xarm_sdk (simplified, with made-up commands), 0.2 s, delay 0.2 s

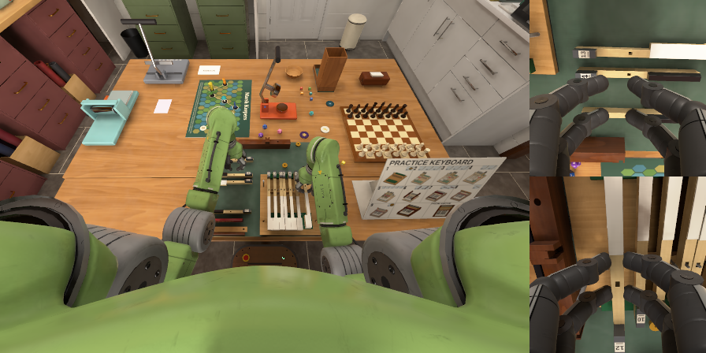R 390 -171 890, -1 0 -100, 0 100 0, 7, tips 18 -12 146, 18 11 146, -18 11 146, -18 -12 146. L 475 127 928, 0 0 -100, 0 100 0, 17, tips 18 16 147, 18 -17 147, -18 -16 147, -18 16 146. Base. Head 0 63. Camera 96 0 1569, 45 0 -89, 0 -100 0
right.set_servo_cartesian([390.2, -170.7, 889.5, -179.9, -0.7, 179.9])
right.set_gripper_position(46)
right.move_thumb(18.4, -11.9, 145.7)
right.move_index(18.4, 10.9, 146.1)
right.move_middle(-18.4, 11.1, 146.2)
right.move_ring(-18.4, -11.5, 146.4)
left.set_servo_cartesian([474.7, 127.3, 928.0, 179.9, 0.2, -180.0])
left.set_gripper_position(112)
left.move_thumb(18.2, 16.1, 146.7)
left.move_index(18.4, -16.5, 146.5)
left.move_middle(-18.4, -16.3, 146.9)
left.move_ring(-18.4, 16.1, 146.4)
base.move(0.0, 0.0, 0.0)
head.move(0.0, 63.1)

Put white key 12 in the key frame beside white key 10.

right.set_servo_cartesian([389.9, -168.7, 882.8, -180.4, -0.7, 179.3])
right.set_gripper_position(0)
right.move_thumb(18.4, 2.7, 138.7)
right.move_index(18.4, -11.3, 134.0)
right.move_middle(-18.4, -11.3, 134.0)
right.move_ring(-18.4, 11.9, 134.1)
left.set_servo_cartesian([474.4, 127.3, 928.3, 179.9, 0.3, -180.0])
left.set_gripper_position(113)
left.move_thumb(18.2, 15.4, 146.6)
left.move_index(18.4, -16.1, 146.4)
left.move_middle(-18.4, -16.2, 147.0)
left.move_ring(-18.4, 16.2, 146.3)
base.move(-0.1, 0.2, 0.0)
head.move(0.0, 62.9)
